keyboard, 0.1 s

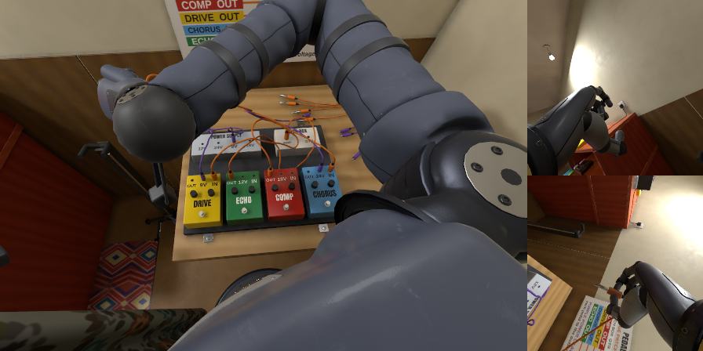R -193 291 320, 8 55 83, -99 -2 11, 1, tips 19 35 106, 19 56 108, 7 46 63, -10 43 56, -22 42 51. L -505 304 155, -50 51 71, 29 86 -41, 33, tips 16 -14 110, 15 -80 110, 6 -43 74, -10 -40 66, -21 -39 60. Base. Head -35 60. Camera 598, 0 87 49, 100 0 0

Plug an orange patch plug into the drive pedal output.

R> x1 thumb 0 -3 2 index -1 4 3 L> x1
